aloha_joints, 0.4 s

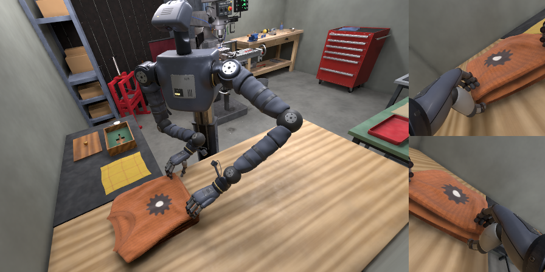R joints -1 -1 -65 100 -62 -105 95, 351 -9 860, 35 -16 -92, 68 -63 37, 45, tips 15 17 124, 21 77 126, 4 77 125, -12 76 122, -27 79 109. L joints 49 56 -92 98 -14 -2 82, 500 153 861, 19 -33 -92, -69 63 -37, 44, tips 15 -17 124, 21 -76 125, 4 -76 125, -12 -77 122, -28 -79 110. Torso joints 797. Base. Camera 899 396 1576, -75 -30 -59, -31 95 -10
[0.859, 0.975, -1.598, 1.709, -0.251, -0.035, 1.434, 0.45, 0.015, -0.017, 0.124, 0.021, -0.076, 0.125, 0.004, -0.076, 0.125, -0.012, -0.077, 0.122, -0.028, -0.079, 0.110, -0.022, -0.012, -1.133, 1.738, -1.075, -1.824, 1.650, 0.47, 0.015, 0.017, 0.124, 0.021, 0.077, 0.126, 0.004, 0.077, 0.125, -0.012, 0.076, 0.122, -0.027, 0.079, 0.109, 0.797, 0.000, 0.000, 0.000]

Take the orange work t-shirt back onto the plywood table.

[0.859, 0.972, -1.599, 1.711, -0.251, -0.040, 1.433, 0.45, 0.015, -0.017, 0.124, 0.021, -0.076, 0.125, 0.004, -0.076, 0.125, -0.012, -0.077, 0.122, -0.028, -0.079, 0.110, -0.022, -0.011, -1.133, 1.738, -1.075, -1.824, 1.651, 0.47, 0.015, 0.017, 0.124, 0.021, 0.076, 0.125, 0.004, 0.077, 0.125, -0.013, 0.077, 0.121, -0.027, 0.079, 0.109, 0.797, 0.000, 0.000, 0.000]
